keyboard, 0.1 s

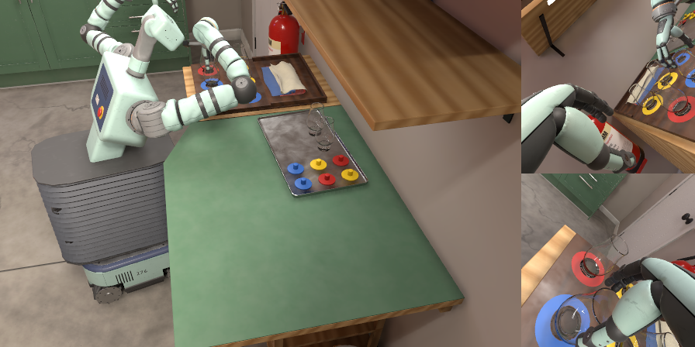R -207 826 1634, 0 100 0, 3 0 100, 67, tips 13 -1 105, 18 78 106, 4 79 105. L -394 721 1889, 41 91 -9, -88 42 20, 52, tips 13 -7 105, 18 -71 106, 4 -72 106. Base. Camera 943, 0 65 76, 100 0 0

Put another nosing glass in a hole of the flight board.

R> r11
